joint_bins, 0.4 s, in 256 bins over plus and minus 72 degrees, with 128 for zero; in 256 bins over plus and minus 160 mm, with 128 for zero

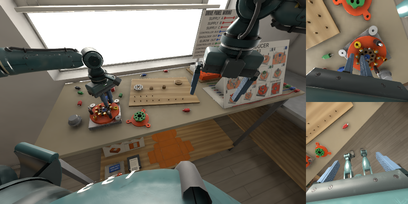R joints 115 30 -92 102 -66 96 -107, 408 -86 219, 0 0 -100, 0 -100 0, 110. L joints 116 65 -121 108 98 -80 112, 427 326 66, 0 0 -100, -95 31 0, 19. Torso joints 393. Base. Camera 109 22 426, 71 19 -68, 26 -97 0

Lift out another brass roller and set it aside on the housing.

128 128 128 128 128 128 128 255 129 127 123 128 128 132 128 44 128 128 128 128
